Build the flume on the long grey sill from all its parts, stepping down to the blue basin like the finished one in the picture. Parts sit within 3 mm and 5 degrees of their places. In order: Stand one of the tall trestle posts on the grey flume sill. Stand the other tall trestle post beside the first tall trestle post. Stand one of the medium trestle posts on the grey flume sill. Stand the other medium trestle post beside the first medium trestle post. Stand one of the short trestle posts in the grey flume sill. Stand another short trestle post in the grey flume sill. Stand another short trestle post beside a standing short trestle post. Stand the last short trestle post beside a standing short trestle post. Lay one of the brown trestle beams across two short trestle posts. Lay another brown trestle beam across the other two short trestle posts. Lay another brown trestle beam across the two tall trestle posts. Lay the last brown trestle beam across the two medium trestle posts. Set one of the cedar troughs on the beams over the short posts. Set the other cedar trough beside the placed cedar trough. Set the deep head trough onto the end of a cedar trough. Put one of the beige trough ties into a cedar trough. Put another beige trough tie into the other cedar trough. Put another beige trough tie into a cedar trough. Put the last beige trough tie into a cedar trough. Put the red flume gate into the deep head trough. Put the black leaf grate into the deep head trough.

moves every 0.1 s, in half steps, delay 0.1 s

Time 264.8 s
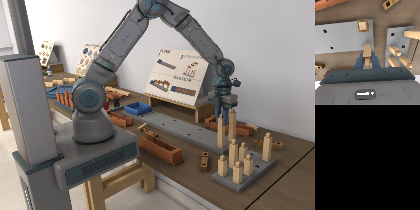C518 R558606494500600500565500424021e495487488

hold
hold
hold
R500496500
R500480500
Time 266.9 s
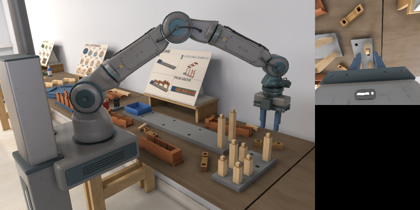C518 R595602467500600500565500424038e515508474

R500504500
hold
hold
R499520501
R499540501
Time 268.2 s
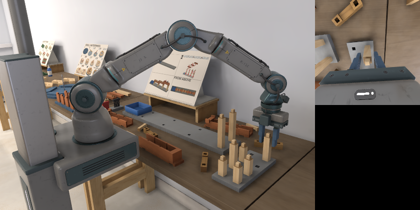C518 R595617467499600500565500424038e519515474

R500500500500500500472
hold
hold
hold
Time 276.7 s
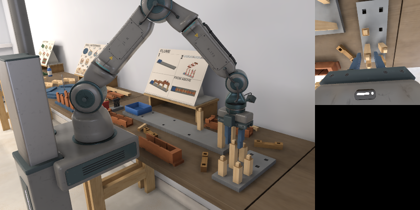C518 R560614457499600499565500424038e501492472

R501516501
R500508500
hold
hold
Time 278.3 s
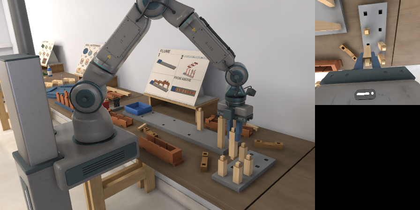C518 R560600459500600500565500424021e492483475

R448466613
R447476617
R445484619
R445490622
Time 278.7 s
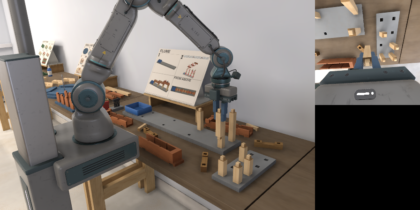C518 R549593482500600499565500424021e481477484

R445498622
R448504622
R447510620
R447518617
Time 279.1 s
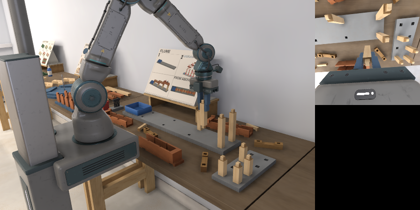C518 R539592507500600499565499424021e474475492

R450536607
R459554593
R476564557
R491562524
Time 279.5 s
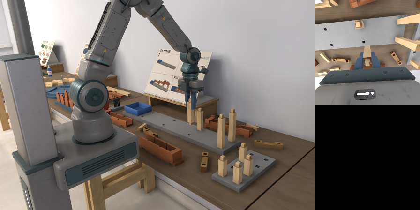C518 R530601527500600499566499424021e476479502

R499546501
R500526497
R501510499
R500504500
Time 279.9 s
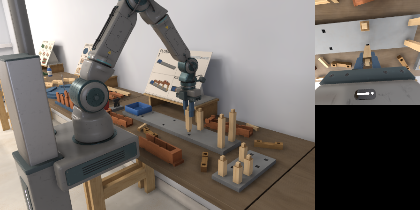C518 R529609529500600499566500424021e480482504

hold
hold
hold
R500502500
R503506500
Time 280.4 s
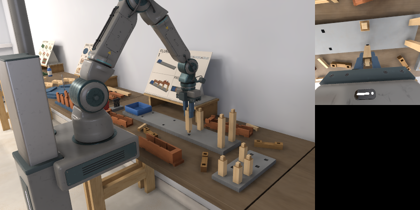C518 R529609529500600500566500424021e480482504

R503510500
R501512501
R500512500
R500510500
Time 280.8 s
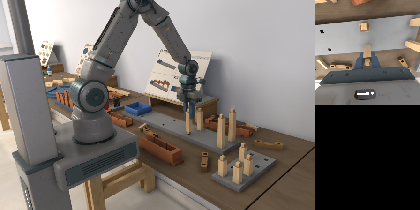C518 R530611529500600500565500424021e481483505

R500512500
R500512500
R500512500
R500512500
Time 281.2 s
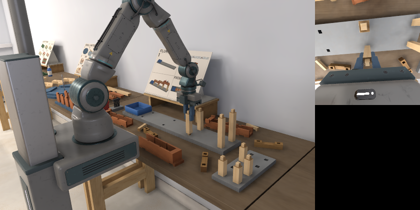C518 R530614529500600499566500424021e483484506

R500512500
R500512500
hold
hold
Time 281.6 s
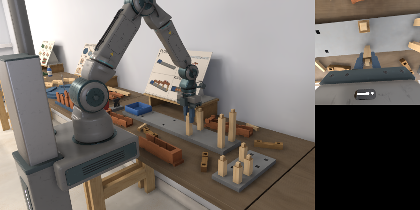C518 R530616529500600500566500424021e484485507

R500500500
hold
hold
hold
R500500500500500500511
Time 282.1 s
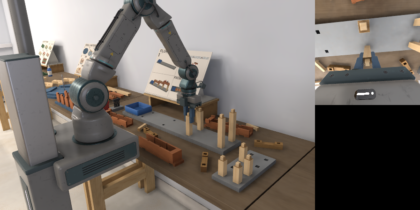C518 R530616529500600500566500424021e484485507

hold
hold
R500486500
R500466500
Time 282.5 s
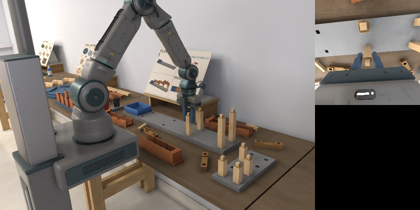C518 R530616529500600500565500424032e483485506

R501430499
R501400496
R515402467
R535432428
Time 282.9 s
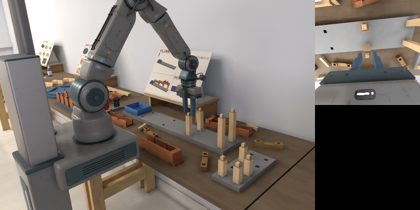C518 R530600528500600500565500424032e474477500

R554464397
R561482384500500500506
R559494380
R559500380
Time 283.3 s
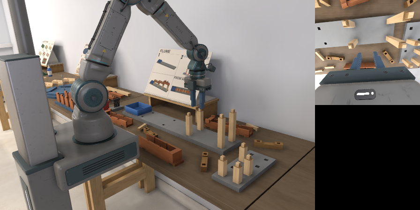C518 R540593507500600500565500424038e477476490

R561506381
R559510382
R559518382
R559522382
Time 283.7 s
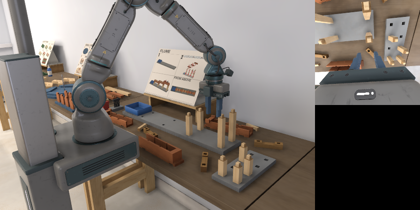C518 R552594483500600500566500424038e486480482

R558528384
R556532385
R556538388
R554542394
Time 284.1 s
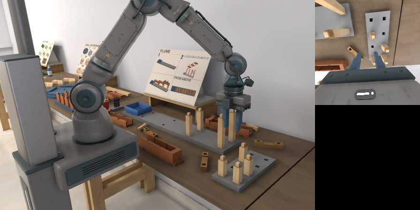C518 R563600460499600500565501424038e497488472

R540546420
R521546454
R508536486499500499500
R503524497
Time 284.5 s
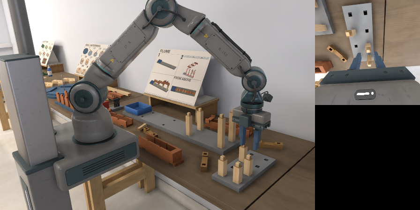C518 R570610445499600500566501424038e505496465

R500514500
R500508500
hold
hold
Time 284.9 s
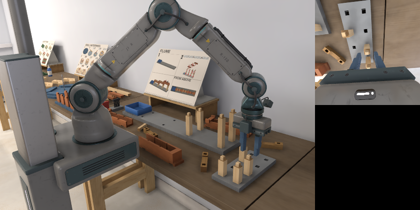C518 R570612445500600500565500424038e506497465

R500500500
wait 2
R499514501
R497532503
R497548503
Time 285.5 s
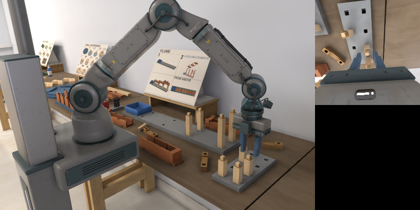C518 R570615446500600500565500424038e507498465

R497554500
R499546499
R500532500
R501516501
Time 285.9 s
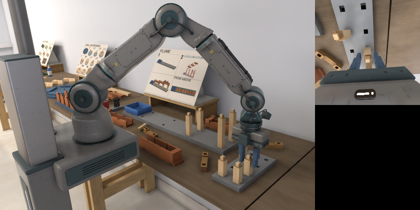C518 R570624446500600500565500424038e511503464

R500510500
hold
hold
R500500500500500500472
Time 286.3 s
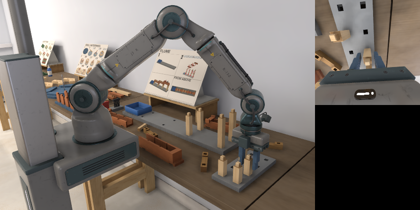C518 R570626446500600500565500424038e511504464

hold
hold
hold
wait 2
R500478500
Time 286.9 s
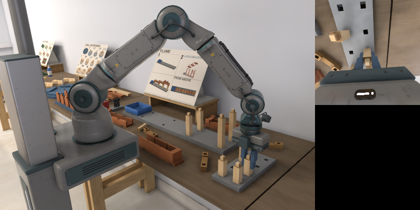C518 R570626446500600500565500424021e511504464

R499450501
R496416507
R488402522
R469418556
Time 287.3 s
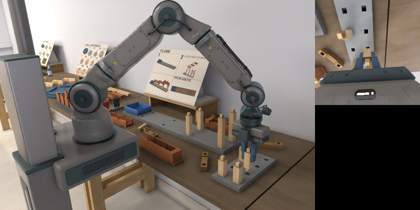C518 R570614446500600500565500424021e505495466

R449450592500500503500
R436474611
R431482611
R425484608
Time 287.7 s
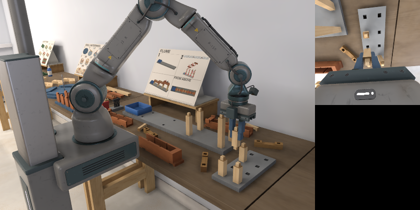C518 R560604465499600499565500424021e494485476

R422486605
R419488605
R418490604
R418490604
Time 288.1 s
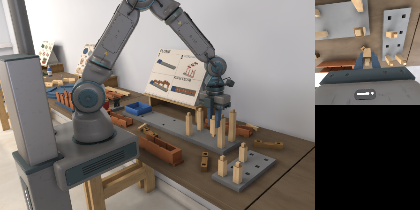C518 R544601486499600499565500424021e482478485

R418494604
R421496607
R425498608
R431500611
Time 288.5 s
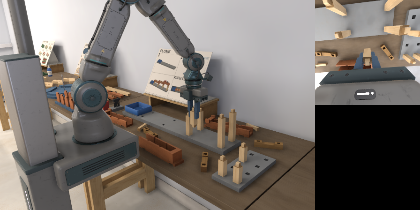C518 R528600508499600499565500424021e472474492

R435504615
R447508620
R457510624
R469510628e495522567
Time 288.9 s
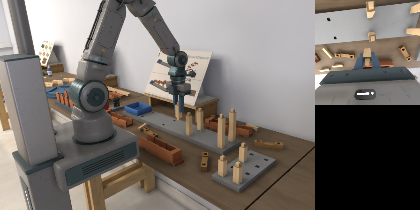C518 R516601532500600499565500424021e468476503

R481510631e498530572
R494512632
R505516629
R512530619
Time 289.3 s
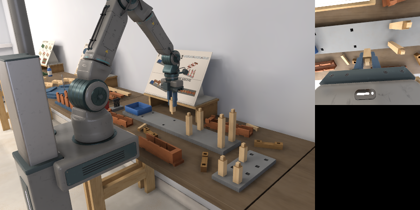C518 R513603558499600499565499424021e469483518

R513546603
R510558565
R505560527
R501546501
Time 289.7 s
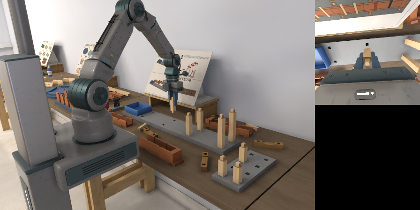C518 R515613576499600499565499424021e474494530

R500528497
R501512499
hold
hold
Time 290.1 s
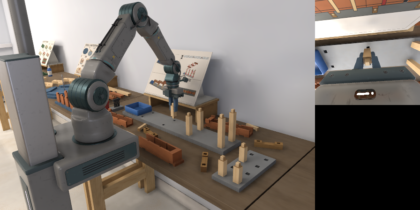C518 R515618576500600499565500424021e475496531

hold
hold
R500502500
R503506500
R506510500
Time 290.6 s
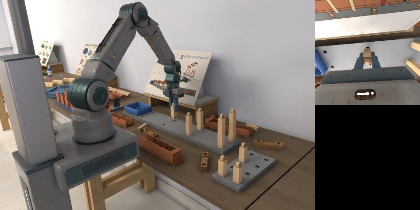C518 R515619576500600499565500424021e475496531

R504512498
R501512499
R500510500
R500510500
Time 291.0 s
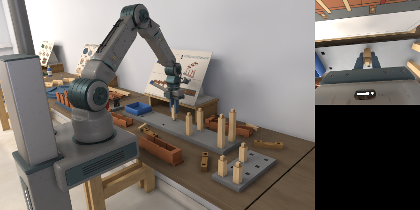C518 R516621575500600499565500424021e476498532

R500512500
R500514500
R500512500
R500512500
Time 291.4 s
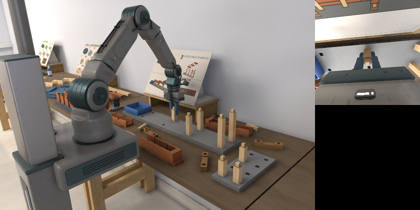C518 R516624576500600499565500424021e477499533

R500510500
R500506500
hold
hold
R500500500
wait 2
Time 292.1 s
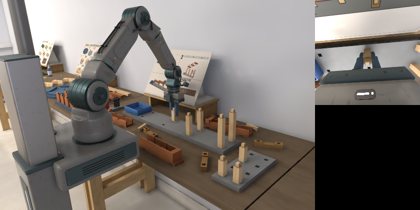C518 R516625576500600499565500424021e477499533

hold
R500500500500500500511
hold
R500498500
R500482500
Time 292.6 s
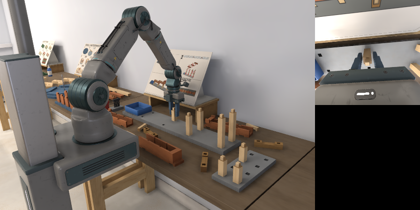C518 R516625576500600499565500424032e477499533

R501458499
R501422499
R501396496
R513394471
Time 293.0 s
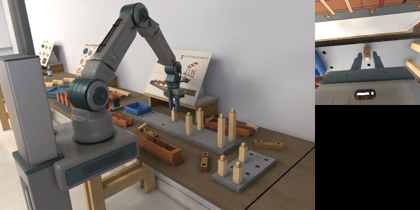C518 R516614576500600499565500424032e473492528

R528410438
R544438407
R548460388500500500506
R548472380
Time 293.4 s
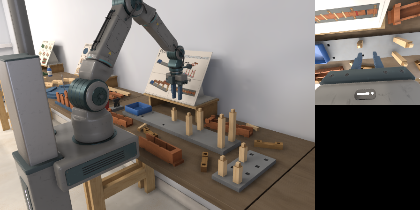C518 R522597562500600500565500424032e472482514

R545474377
R543474376
R543476376
R543478376
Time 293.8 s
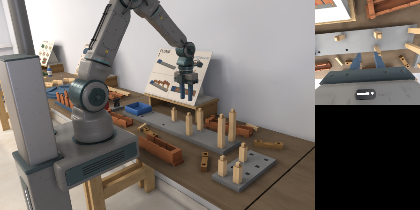C518 R531592537500600500565500424038e472477501

R543482376
R543482376499500499500
R548482377
R555486381
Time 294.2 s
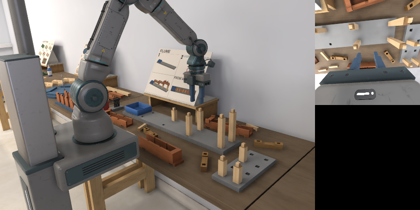C518 R539588512500600500565500424038e473475491

R562494382
R568516391
R572536398
R578550406
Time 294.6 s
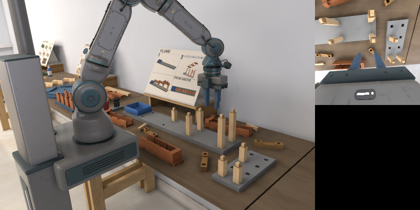C518 R552589488500600500565500424038e483479484

R584554411
R581560423
R576568434
R551568460
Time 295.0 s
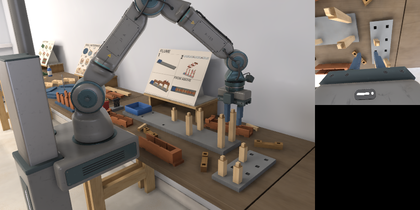C518 R568600471499600500565500424038e500491478

R524560484
R504540498
R500524503
R501512501
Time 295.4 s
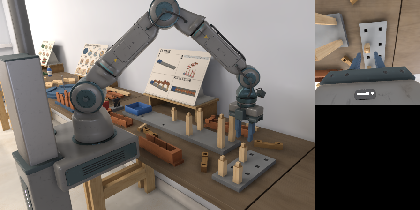C518 R573611467500600500565500424038e506496477

R499508501
hold
hold
hold
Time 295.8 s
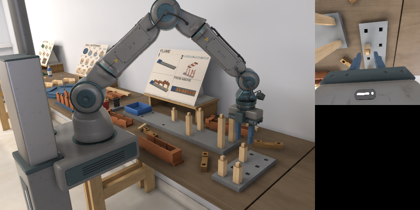C518 R573612467500600500565500424038e506497477

R500516500
R499534501
R499546501
R499542501
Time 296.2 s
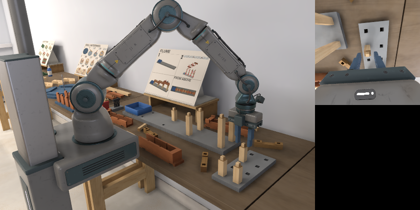C518 R573618467500600500565500424038e508500477

R500532500
R500522500
R500512500
R500506500
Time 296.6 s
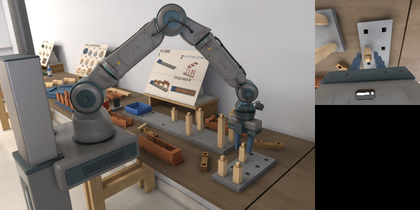C518 R573623467500600500565500424038e511502477

hold
R500502500
R500500500499500501472
hold
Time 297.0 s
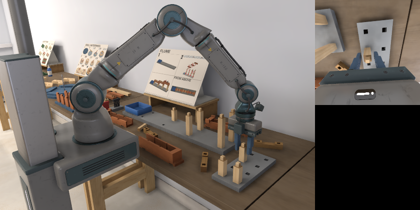C518 R573624467500600499565500424021e511503477

hold
hold
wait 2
R500478500
R499450501
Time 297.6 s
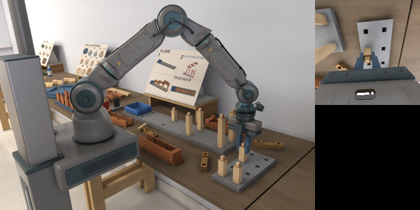C518 R573622467499600499565500424021e510502477

R493414504
R482398513
R454412539
R423444567501500501500
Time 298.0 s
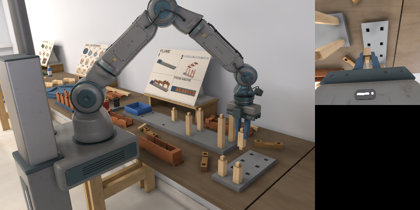C518 R569604471500600499565500424021e500491479

R403472585e428444542
R400484588
R402488589
R403486590
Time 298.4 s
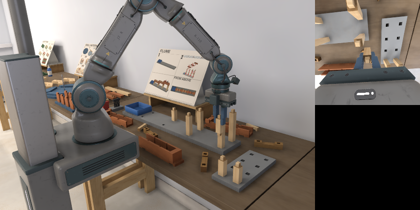C518 R549600488500600500565500424021e485480487

R405484592
R406486596
R412488599
R415488601
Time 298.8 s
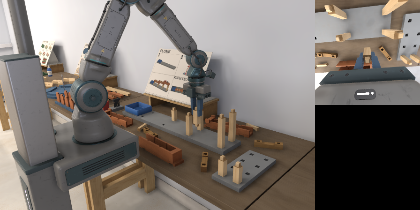C518 R530597508500600499565500424021e472474492

R418488604
R419490608
R425494611
R431496614
